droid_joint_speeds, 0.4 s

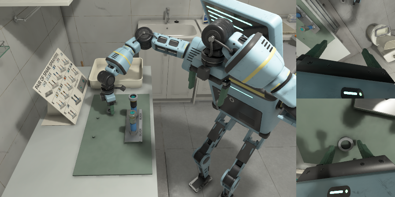R joints -35 115 35 84 106 -63 26, 492 -532 40, 0 0 -100, 29 96 0, 70. L joints 150 10 -76 76 119 -115 76, 431 23 450, 0 0 -100, 0 100 0, 110. Torso joints 399. Base. Camera 955 336 912, -50 -58 -64, -75 66 0

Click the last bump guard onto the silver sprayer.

[-0.08, 0.02, -0.01, -0.02, 0.01, 0.09, -0.02, 0.37, 0.00, 0.00, 0.00, 0.00, 0.00, 0.00, 0.00, 0.00, 0.000, 0.000, 0.000, 0.000]
